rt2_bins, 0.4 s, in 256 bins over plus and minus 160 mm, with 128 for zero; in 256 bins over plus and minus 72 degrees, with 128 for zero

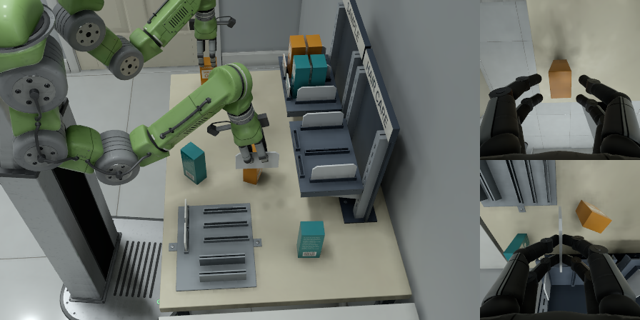R 481 -52 200, 25 3 -97, -13 99 0, 0, tips 18 -5 146, 18 8 146, -18 7 146, -18 -6 146. L 302 405 136, 0 0 -100, 7 -100 0, 57, tips 18 37 147, 18 -37 146, -18 -37 146, -18 36 147. Base. Camera 501 -847 1158, -5 63 -78, 100 7 -1

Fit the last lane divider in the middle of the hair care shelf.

0 192 156 152 129 127 128 255 128 128 128 128 128 128 128 128 128 128 128 128 128 128 128 128 128 128 138 128 128 128 128 128 128 128 128 128 128 128 128 128 128 128
